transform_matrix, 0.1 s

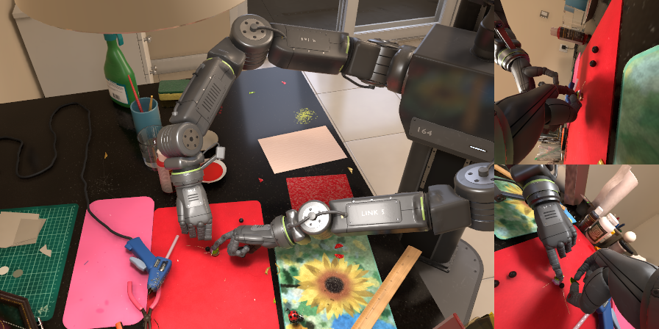R 580 -364 816, 0 0 -100, 66 75 0, 0, tips 14 29 90, 15 47 92, 5 37 60, -9 34 52, -18 33 48. L 583 -289 772, 61 -20 -77, -5 96 -28, 0, tips 28 -65 79, 24 -93 102, 5 -34 54, -8 -32 49, -19 -31 46. Camera 1023 40 1564, -61 -40 -68, -54 84 -2
right matrix: -0.749 0.663 -0.001 0.580 0.663 0.749 0.001 -0.364 0.002 0.000 -1.000 0.816; gripper: 0.000; thumb: 0.014 0.029 0.090; index: 0.015 0.047 0.092; middle: 0.005 0.037 0.060; ring: -0.009 0.034 0.052; little: -0.018 0.033 0.048
left matrix: -0.792 -0.048 0.609 0.583 -0.209 0.958 -0.196 -0.289 -0.574 -0.283 -0.769 0.772; gripper: 0.000; thumb: 0.028 -0.065 0.079; index: 0.024 -0.093 0.102; middle: 0.005 -0.034 0.054; ring: -0.008 -0.032 0.049; little: -0.019 -0.031 0.046

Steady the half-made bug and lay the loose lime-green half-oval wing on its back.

right matrix: -0.749 0.663 -0.002 0.580 0.663 0.749 0.001 -0.364 0.002 -0.001 -1.000 0.816; thumb: 0.014 0.030 0.090; index: 0.015 0.045 0.091; little: -0.017 0.033 0.048
left matrix: -0.791 -0.057 0.609 0.575 -0.215 0.958 -0.190 -0.276 -0.573 -0.282 -0.770 0.771; index: 0.024 -0.092 0.102; middle: 0.005 -0.034 0.053; ring: -0.008 -0.032 0.050; little: -0.018 -0.032 0.046
